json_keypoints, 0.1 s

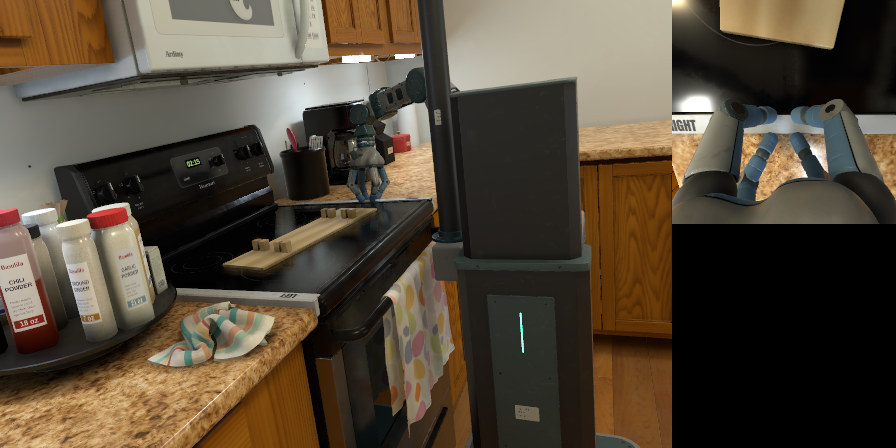R 354 531 942, -17 -1 -98, 70 70 -13, 32, tips 0 -26 156, 26 0 156, 0 25 156, -26 0 156. Base. Camera -1229 -152 1297, 86 44 -24, 42 -90 -14
{"arm": {"points": [375.1, 532.2, 1060.0, 335.9, 513.0, 945.2, 372.5, 549.7, 938.4], "thumb": [0.0, -26.0, 156.3], "index": [25.8, 0.0, 156.3], "middle": [0.0, 25.3, 155.9], "ring": [-25.6, 0.0, 155.7]}, "base": [0.0, 0.0, 0.000]}

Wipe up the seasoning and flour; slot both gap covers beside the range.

{"arm": {"points": [372.9, 540.7, 1059.8, 338.9, 527.5, 944.0, 364.8, 553.8, 939.3], "thumb": [0.0, -17.9, 153.3], "index": [11.9, 0.0, 150.4], "middle": [0.0, 12.5, 151.0], "ring": [-13.7, 0.0, 150.7]}}
